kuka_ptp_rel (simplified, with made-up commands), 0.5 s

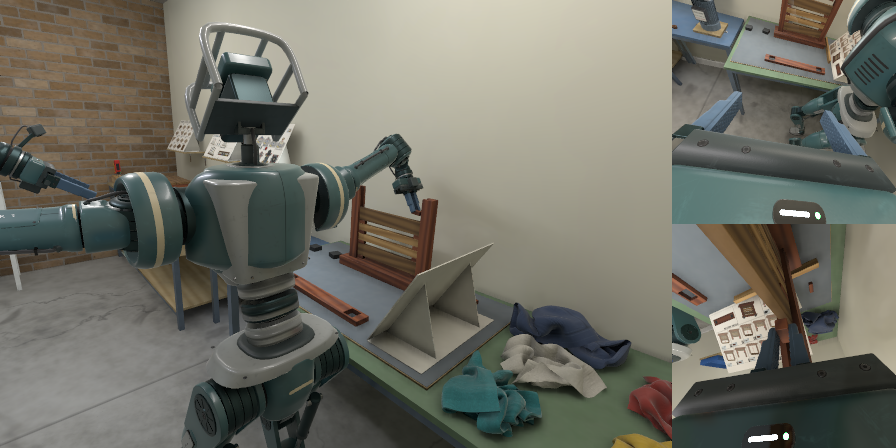R joints 10 115 -49 55 -69 102 139, 98 -739 326, -54 11 -84, -20 -98 0, 15. L joints 96 83 -74 106 150 -83 -61, 363 258 450, -3 -86 -51, -100 4 -1, 110. Torso joints 401. Base. Camera -667 393 620, 70 -66 -26, -68 -73 3

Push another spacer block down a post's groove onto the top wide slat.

R: PTP_REL {A1 0.86, A2 -1.58, A3 -3.18, A4 -2.15, A5 0.82, A6 -0.82, A7 -0.10}
R: GRIP(0.0)
L: PTP_REL {A1 0.01, A2 -0.06, A3 0.00, A4 -0.01, A5 -0.03, A6 0.02, A7 0.04}
